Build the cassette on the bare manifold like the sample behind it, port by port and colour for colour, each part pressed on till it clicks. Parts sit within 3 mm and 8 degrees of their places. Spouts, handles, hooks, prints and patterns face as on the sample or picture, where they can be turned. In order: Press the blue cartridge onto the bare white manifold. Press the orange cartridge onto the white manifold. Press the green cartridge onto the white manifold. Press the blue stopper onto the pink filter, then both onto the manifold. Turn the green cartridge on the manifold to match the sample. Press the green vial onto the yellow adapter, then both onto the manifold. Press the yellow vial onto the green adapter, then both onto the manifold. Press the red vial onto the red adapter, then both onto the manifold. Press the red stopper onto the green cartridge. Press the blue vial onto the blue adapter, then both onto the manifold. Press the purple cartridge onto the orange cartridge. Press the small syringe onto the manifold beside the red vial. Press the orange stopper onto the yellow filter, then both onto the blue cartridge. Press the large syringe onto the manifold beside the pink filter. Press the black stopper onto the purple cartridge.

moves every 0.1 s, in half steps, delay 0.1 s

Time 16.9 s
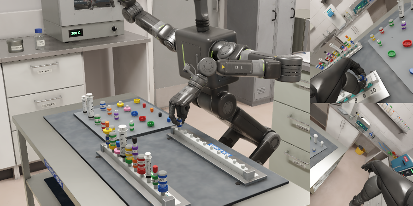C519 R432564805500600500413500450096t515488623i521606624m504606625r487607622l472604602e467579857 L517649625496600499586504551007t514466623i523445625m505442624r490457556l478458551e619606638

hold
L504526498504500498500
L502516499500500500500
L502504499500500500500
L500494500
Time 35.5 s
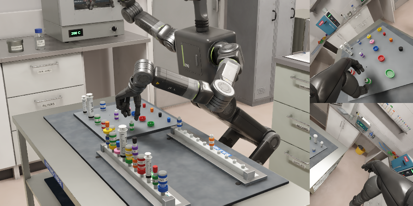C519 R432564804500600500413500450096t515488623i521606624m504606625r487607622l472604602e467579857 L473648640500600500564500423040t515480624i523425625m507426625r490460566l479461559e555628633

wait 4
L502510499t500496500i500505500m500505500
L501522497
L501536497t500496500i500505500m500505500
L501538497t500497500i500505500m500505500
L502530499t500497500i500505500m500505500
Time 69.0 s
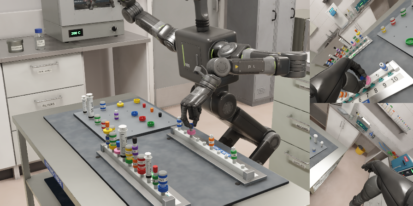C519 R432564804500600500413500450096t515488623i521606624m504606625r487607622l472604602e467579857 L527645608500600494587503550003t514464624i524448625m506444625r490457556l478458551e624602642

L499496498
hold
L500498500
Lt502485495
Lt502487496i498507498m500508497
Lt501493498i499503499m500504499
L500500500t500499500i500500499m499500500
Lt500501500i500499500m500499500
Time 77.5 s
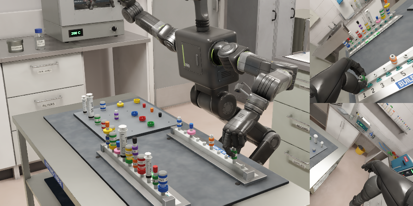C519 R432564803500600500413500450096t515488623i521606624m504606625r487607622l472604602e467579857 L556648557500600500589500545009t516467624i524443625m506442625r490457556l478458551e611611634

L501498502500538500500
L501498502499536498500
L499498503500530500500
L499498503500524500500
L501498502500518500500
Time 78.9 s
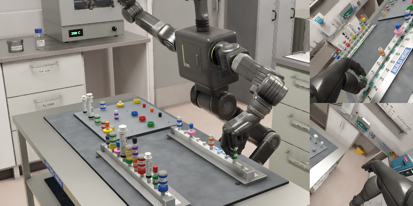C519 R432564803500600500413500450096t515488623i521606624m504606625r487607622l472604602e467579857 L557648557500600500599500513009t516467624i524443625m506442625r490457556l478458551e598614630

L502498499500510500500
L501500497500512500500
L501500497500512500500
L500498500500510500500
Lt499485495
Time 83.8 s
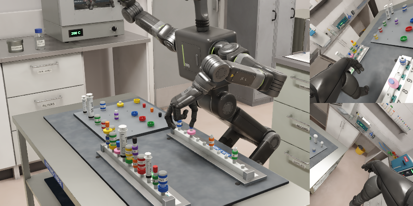C519 R432564803500600500413500450096t515488623i521606624m504606625r487607622l472604602e467579858 L516638592500600500600500505046t515484624i524423625m506423625r490460566l478461560e601614631

L415500575500498500500e457506491
L415502575
L415502575
L415502575
L415504575
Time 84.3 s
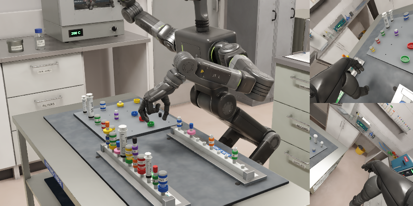C519 R432564803500600500413500450096t515488623i521606624m504606625r487607622l472604602e467579857 L491639613500600500600500506046t515484624i524423625m506423625r490460566l478461560e586618628

L415504575
L415506575
L417506574500498500500
L417508574e420504511
L417508574e421502516
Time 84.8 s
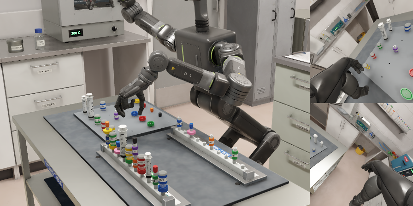C519 R432564803500600500413500450096t515488623i521606624m504606625r487607622l472604602e467579857 L471641630501600500600499507046t515484624i524423625m506423625r490460566l478461560e570621629

L417508574e416500520
L417510574
L418512573499498503500
L420514572
L431514562
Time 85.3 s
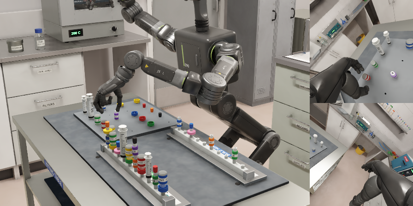C519 R431564804500600500413500450096t515488623i521606624m504606625r487607622l472604602e467579857 L447644650500600500600500508046t515484624i524423625m506423625r490460566l478461560e544622637

L441516552
L462516535
L479516520
L493510508
hold
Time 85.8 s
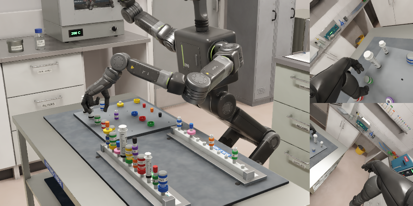C519 R432564804500600500413500450096t515488623i521606624m504606625r487607622l472604602e467579857 L437648659500600500600500508046t515484624i524423625m506423625r490460566l478461560e535623642

hold
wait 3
L505498497
hold
hold
hold
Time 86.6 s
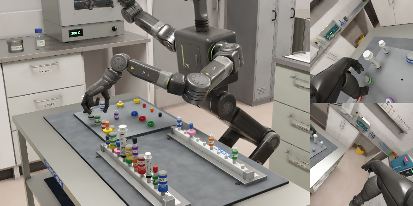C519 R432564804500600500413500450096t515488623i521606624m504606625r487607622l472604602e467579857 L438649659500600500600500508046t515484624i524423625m506423625r490460566l478461560e535623642

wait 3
L501506497t500495500i500504500m500505500
L499516498
L499526498i500504500m500505500
L500528500t500497500i500504500m500505500
L502522499t500497500i500504500m500505500
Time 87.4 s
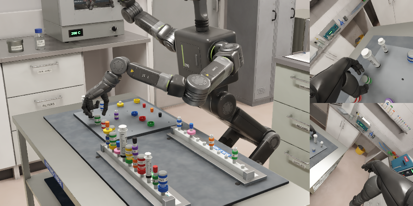C519 R431564804500600500413500450096t515488623i521606624m504606625r487607622l472604602e467579857 L437653658500600500600500508035t515479624i524428625m506429625r490460566l478461560e535626642

L504510500t500497500i500504500m500505500
L504502498t499497500i500504500m500505500
Lt499497500i500504500m500505500
L502498499t500496500i500503500m500505500
Lt500496500i500504500m500505500
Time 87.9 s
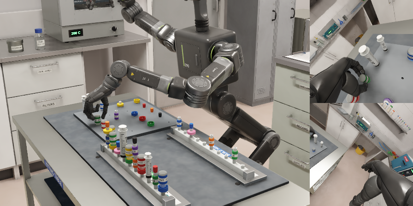C519 R432564804500600500413500450096t515488623i521606624m504606625r487607622l472604602e467579857 L437655658500600500600500508023t515474624i524434625m506438625r490460566l478461560e536627642

Lt500496500m500505500
Lt500499500i500504500m500501499
Lt500501500i500504500m500500499
Li500504500
L504490498t500498500i500499500m500501500
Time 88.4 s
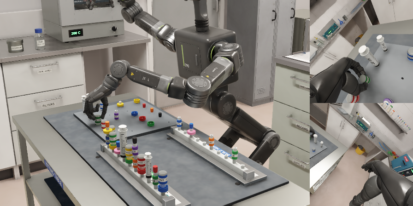C519 R432564804500600500413500450096t515488623i521606624m504606625r487607622l472604602e467579857 L437655658500600500600500508020t515474624i524439625m506439625r490460566l478461560e536627642

L504478500500498500500t501487497i499503499m500505498r500500499l501499499
L505456504500496500500t502477493i498508497m499510496r500500497l501500497
L508434512500492500500t503472489i498513495m499513493l501500497e490462498
L520422530500488500500t503474490i498514495m499513494r500500497l501500497
L536422553500484500500i498515495m499513494r500500497l501500497
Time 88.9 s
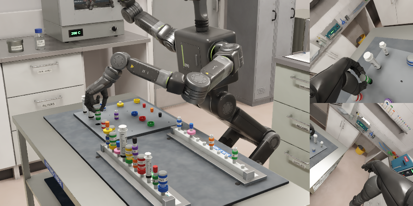C519 R431564804500600500413500450096t515488623i521606624m504606625r487607622l472604602e467579857 L439643661500600500599500513015t515469624i524438625m506441625r490460563l479461556e534620642

L549440574500484500500r500500497
L556456584500484500500r500500497l500500498
L559476589500484500500
L562486594500484500500r500499497l500499498
L560498595500484500500
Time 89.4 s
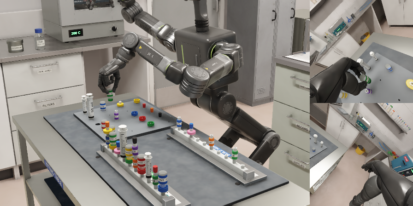C519 R432564804500600500413500450096t515488623i521606624m504606625r487607622l472604602e467579857 L450634680499600499596501526014t515469624i524438625m505441625r490460559l479461553e533617642

L560506595500484500500e471494522
L560512595500482500500i497515494r499499499l500499499e469476523
L561516592500484500500e469452523
L560522591502484499500e467436528
L558528587502484499500t502475490r500499499l500499499e465430533
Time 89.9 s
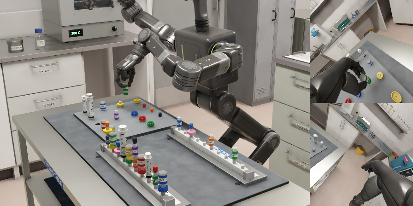C519 R432564804500600500413500450096t515488623i521606624m504606625r487607622l472604602e467579857 L465636704498600498592502540014t515469624i523438625m505441625r490459557l479459552e526612647

L549530574500486500500e465434541
L539532559500488500500e469444541
L525528536502492499500e480460531
L516522519502494499500e489478517
L507514505e495492507
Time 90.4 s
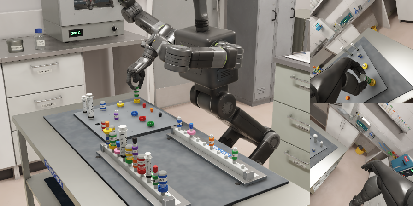C519 R432564804500600500413500450096t515488623i521606624m504606625r487607622l472604602e467579857 L475644720498600498587502549014t515469624i523438625m505441625r490458556l478458551e519597656

L503504501e497498504
Le499496503
hold
hold
hold
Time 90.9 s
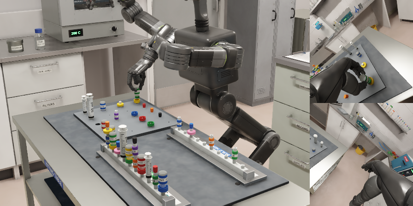C519 R432564804500600500413500450096t515488623i521606624m504606625r487607622l472604602e467579857 L475646720499600499587502550014t515469624i523438625m505441625r490458556l478458551e518596657

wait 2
L503502496504500503500
L502506495506500504500t502475491r500499500
L500508496
L500508496501500502500
L502510499
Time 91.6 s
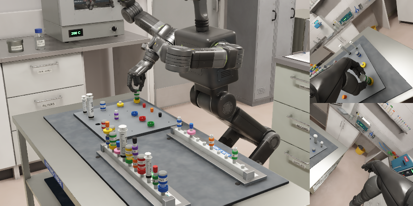C519 R432564804500600500413500450096t515488623i521606624m504606625r487607622l472604602e467579857 L474648720497600501587502550014t514469624i523439625m505441625r490457556l478458551e519598655

L503512501
L503508501
hold
hold
hold
L504508498
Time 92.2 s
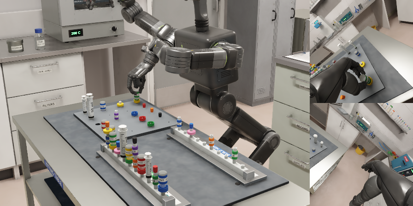C519 R432564804500600500413500450096t515488623i521606624m504606625r487607622l472604602e467579857 L474649720497600501587502550015t514470624i523439625m505441625r490457556l478458551e519599655

L504518498502500499500
L505522497501500497500
L505524497
L505524497t504473490i499513496
hold
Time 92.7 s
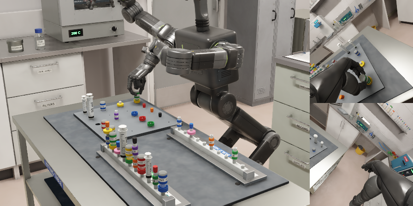C519 R432564804500600500413500450096t515488623i521606624m504606625r487607622l472604602e467579857 L475651720496600502587503550014t514469624i523439625m505442624r490457556l478458551e519600655

hold
L504510498
L502498499499500498500
L502498499
L502500499
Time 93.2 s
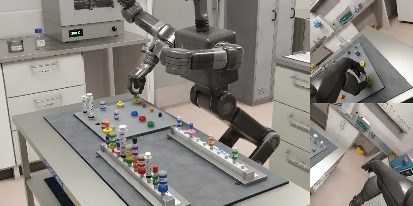C519 R431564804500600500413500450096t515488623i521606624m504606625r487607622l472604602e467579857 L475650720497600501587502550014t514469624i524438625m505441625r490457556l478458551e519600655

hold
hold
hold
L502488499
L504476498
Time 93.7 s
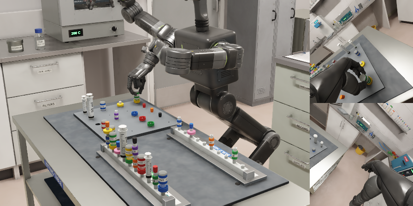C519 R432564804500600500413500450096t515488623i521606624m504606625r487607622l472604602e467579857 L475650720497600501587502550014t514469624i524438625m505441625r490457556l478458551e519599655

L504460491501502502500
L512454480
L522452455
L534452431e568474445
L543456413
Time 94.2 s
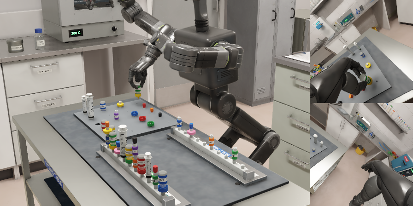C519 R431564804500600500413500450096t515488623i521606624m504606625r487607622l472604602e467579857 L478639711496600502587502549014t514469624i524438625m505441625r490457556l478458551e528594647

L546458405500502500500
L547462402
L547462399
L547466399
L549470398e626512465
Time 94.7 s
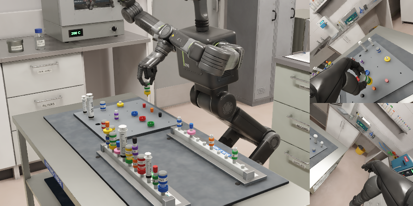C519 R432564804500600500413500450096t515488623i521606624m504606625r487607622l472604602e467579857 L489630689496600502587502549014t514469624i524438625m505441625r490457556l478458551e551594634

L549472398500502500500e629516475
L548472397e627518485
L548476397
L548478397
L548482397499502498500
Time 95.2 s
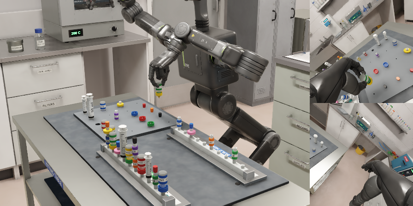C519 R432564804500600500413500450096t515488623i521606624m504606625r487607622l472604602e467579857 L502623660496600502588502548014t514469624i524438625m505441625r490457556l478458551e588600629

L548486397
L548490397
L548494397498502501500
L547502395
L546512398
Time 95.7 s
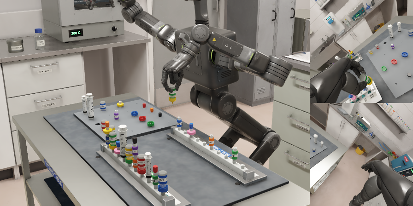C519 R432564804500600500413500450096t515488623i521606624m504606625r487607622l472604602e467579857 L513621636496600502589502546014t514469624i524438625m505441625r490457556l478458551e606605632

L543528404
L537546418500502500500
L525558444
L513562473
L504548494
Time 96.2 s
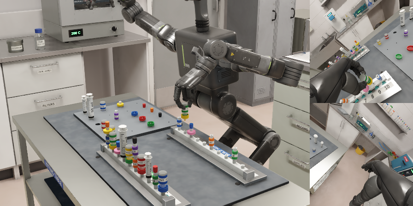C519 R432564803500600500413500450096t515488623i521606624m504606625r487607622l472604602e467579857 L523633616496600502589502545014t514469624i524438625m505441625r490457556l478458551e620609639

L500530500
L498514501
L500504500
hold
hold
hold
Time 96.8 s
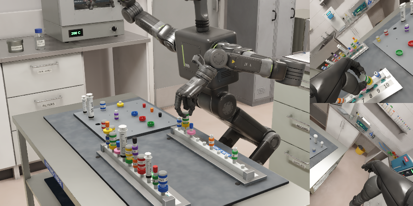C519 R432564804500600500413500450096t515488623i521606624m504606625r487607622l472604602e467579857 L523638616497600502589502545014t514469624i524438625m505441625r490457556l478458551e621609640

hold
hold
L496500502
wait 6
L500502500501498502500
L500504500501496502500
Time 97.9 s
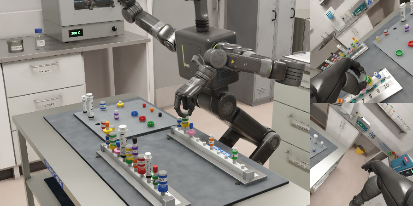C519 R432564804500600500413500450096t515488623i521606624m504606625r487607622l472604602e467579857 L523638616496600502589502545014t514469624i524438625m505441625r490457556l478458551e621609639

L500506500
L500504500
L500504500
L500506500
L501514502
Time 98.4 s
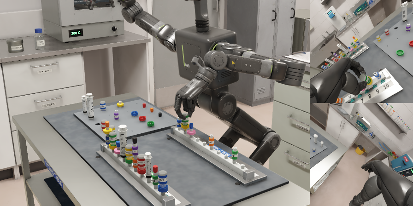C519 R432564804500600500413500450096t515488623i521606624m504606625r487607622l472604602e467579857 L523639616496600502588503547014t514469624i524438625m505441625r490457556l478458551e622609640

L503522501502500499500
L503520501
hold
hold
hold
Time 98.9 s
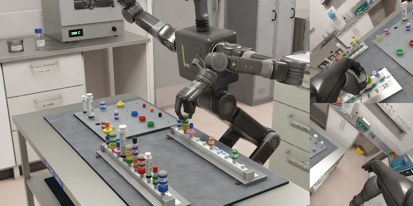C519 R432564804500600500413500450096t515488623i521606624m504606625r487607622l472604602e467579857 L523641616495600502588504547014t515469624i524438625m505441625r490457556l478458551e622609640

L501526497502500495500i497515495m500513494
L501536497
L502540499t504472489
L504538498503500496500
L504538498504500494500
